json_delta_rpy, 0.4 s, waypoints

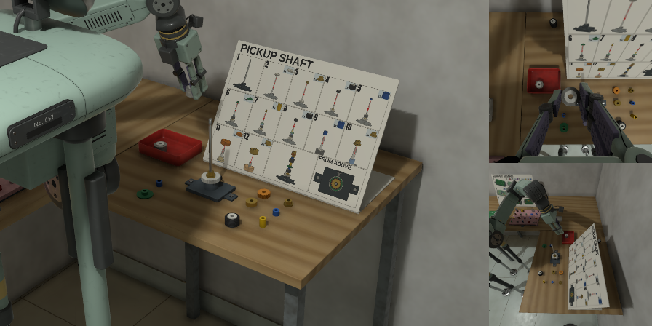R 645 65 223, 36 -1 -93, 0 -100 1, 30. Base. Camera -683 -969 953, 73 49 -48, 56 -83 1

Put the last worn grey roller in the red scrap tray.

{"arm": {"position": {"x": 57.0, "y": 100.2, "z": -101.9}, "rotation": {"roll": 0.2, "pitch": -0.3, "yaw": 0.1}, "grip": 0.01}}
